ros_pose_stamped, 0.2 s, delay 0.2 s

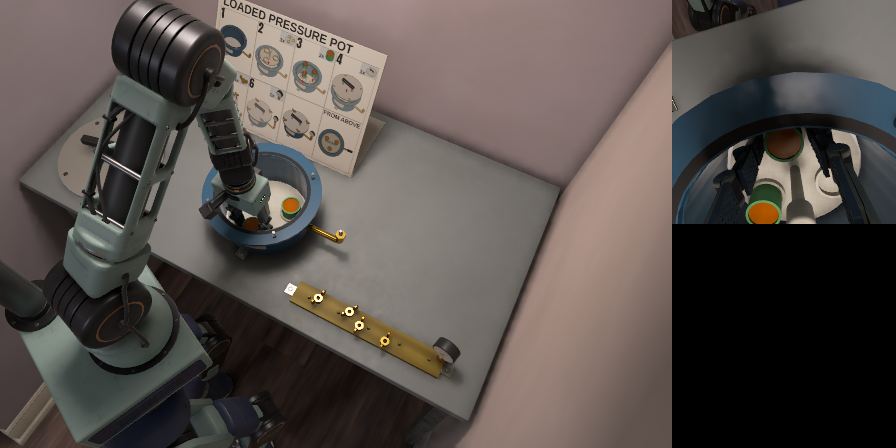R 324 136 46, 0 0 -100, -40 92 0, 55. Camera 124 -408 1072, 30 37 -88, 78 -62 0
pose: {position: {x: 0.3235, y: 0.1364, z: 0.0456}, orientation: {x: 0.203, y: -0.979, z: -0.001, w: 0.001}}
gripper: {position: 0.0546}

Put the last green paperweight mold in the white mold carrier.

pose: {position: {x: 0.3241, y: 0.1366, z: 0.0530}, orientation: {x: 0.203, y: -0.979, z: -0.001, w: 0.000}}
